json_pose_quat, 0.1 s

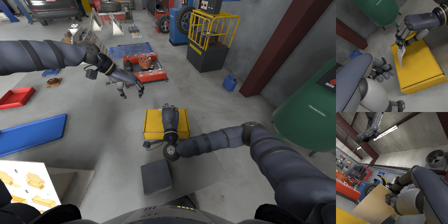R 520 10 974, 88 4 -47, 47 3 88, 0, tips 16 46 123, 21 55 125, 9 55 125, -12 45 119, -28 53 110. L 541 172 1055, -1 2 -100, -20 98 2, 54, tips 15 -12 125, 21 -81 125, 4 -81 125, -13 -82 122, -27 -84 109. Base. Head 0 49. Camera 129 0 1410, 66 0 -76, 0 -100 0
{"right": {"position": [0.520, 0.010, 0.974], "rotation": [0.356, 0.590, 0.621, 0.372], "gripper": 0.000, "thumb": [0.016, 0.046, 0.123], "index": [0.021, 0.055, 0.125], "middle": [0.009, 0.055, 0.125], "ring": [-0.012, 0.045, 0.119], "little": [-0.028, 0.053, 0.110]}, "left": {"position": [0.541, 0.172, 1.055], "rotation": [0.003, 0.099, -0.995, -0.011], "gripper": 0.054, "thumb": [0.015, -0.012, 0.125], "index": [0.021, -0.081, 0.125], "middle": [0.004, -0.081, 0.125], "ring": [-0.013, -0.082, 0.122], "little": [-0.027, -0.084, 0.109]}, "base": [0.000, 0.000, 0.000], "head": [-0.001, 0.856]}

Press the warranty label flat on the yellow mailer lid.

{"right": {"position": [0.516, 0.011, 0.961], "rotation": [0.355, 0.588, 0.624, 0.373], "thumb": [0.019, 0.078, 0.104], "index": [0.020, 0.029, 0.110], "middle": [0.005, 0.040, 0.117]}, "left": {"position": [0.541, 0.155, 1.026], "rotation": [0.001, 0.082, -0.996, -0.018], "gripper": 0.053}, "head": [0.001, 0.856]}
